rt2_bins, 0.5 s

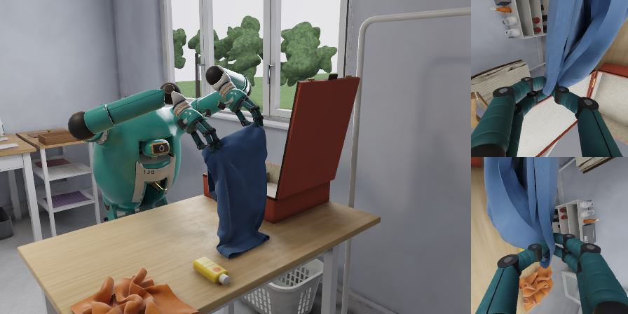R 668 -94 346, 68 19 -71, 73 -12 67, 1, tips 0 -8 144, 12 11 147, -12 9 147. L 664 101 398, 69 20 -70, -72 12 -68, 0, tips 0 5 144, 12 -13 144, -12 -8 147. Base. Camera 1625 -822 624, -73 63 -25, 65 76 -1

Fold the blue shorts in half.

0 89 127 98 126 142 137 255 128 128 128 128 128 128 128 128 128 87 127 96 126 143 135 254 128 128 128 128 128 128 128 128 128 128 128 128
